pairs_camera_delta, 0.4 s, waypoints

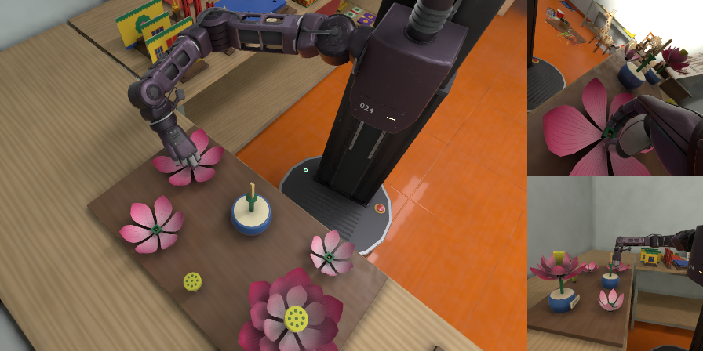R -195 -40 838, -4 51 86, 69 63 -35, 14, tips 13 26 104, 20 53 105, 6 53 105, -8 34 52, -17 33 47. Base. Camera 752, 4 -52 -86

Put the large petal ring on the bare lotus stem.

position x=+0 y=-5 z=-7 grip=-14 thumb thumb_x=+0 thumb_y=+11 thumb_z=-2 index index_x=-1 index_y=-5 index_z=-1 middle middle_x=+0 middle_y=-6 middle_z=-2 ring ring_x=+0 ring_y=+0 ring_z=-3 little little_x=+0 little_y=+0 little_z=-2 | base forward=+0 left=+0 turn_left=+0.0
